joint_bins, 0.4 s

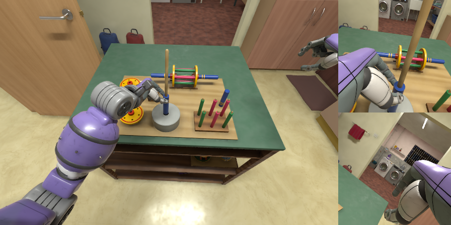R joints 41 55 6 94 76 -44 -20, 597 -411 274, 55 15 -82, 79 21 57, 17, tips 15 24 124, 15 69 125, 6 44 74, -10 40 66. L joints 40 19 -24 123 17 -73 66, 511 40 163, 19 -63 -76, -96 -29 0, 7, tips 15 -32 124, 15 -63 125, 6 -45 62, -10 -43 56. Torso joints 434. Base. Head 3 53. Camera 159 4 548, 60 3 -80, 5 -100 0

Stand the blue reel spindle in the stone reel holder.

128 128 128 128 128 128 128 47 128 128 128 128 128 128 128 128 128 128 128 128 120 132 128 121 130 146 128 0 128 128 128 128 128 128 128 128 128 128 128 128 128 128 128 128 128 128
